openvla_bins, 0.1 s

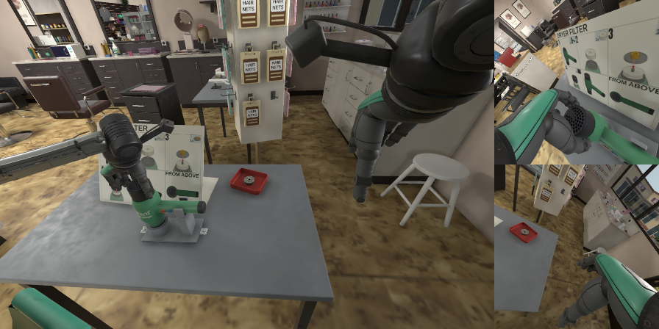R 168 3 298, 5 81 59, 37 -56 74, 96, tips 15 -12 123, 21 106 124, 4 106 125, -13 107 122, -28 104 102. L -289 64 537, 6 81 59, 79 32 -52, 65, tips 16 -7 124, 24 -87 125, 7 -87 125, -10 -40 66, -22 -39 60. Base. Camera 542, -5 -81 -59

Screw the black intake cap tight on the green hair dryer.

128 128 128 128 128 128 255 128 128 128 128 128 128 128 128 128 128 128 128 128 128 128 128 128 128 126 96 104 172 128 128 128 128 128 128 128 128 128 128 128 128 128 128 128 128 128 128
